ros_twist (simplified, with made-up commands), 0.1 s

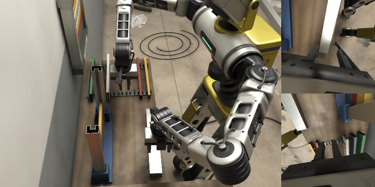R 373 -174 874, -2 -8 -100, 98 -20 0, 23. L 321 161 857, -3 -12 -99, -97 23 0, 61. Base. Camera 548 744 1790, -18 -67 -72, -97 26 0

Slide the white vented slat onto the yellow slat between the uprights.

right_twist: {linear: {x: 0.076, y: -0.213, z: -0.038}, angular: {x: 0.00, y: 0.00, z: 0.00}}
right_gripper: {position: 0.023}
left_twist: {linear: {x: 0.000, y: 0.000, z: 0.000}, angular: {x: 0.00, y: 0.00, z: 0.00}}
left_gripper: {position: 0.061}
cmd_vel: {linear: {x: 0.000, y: 0.000}, angular: {z: 0.00}}
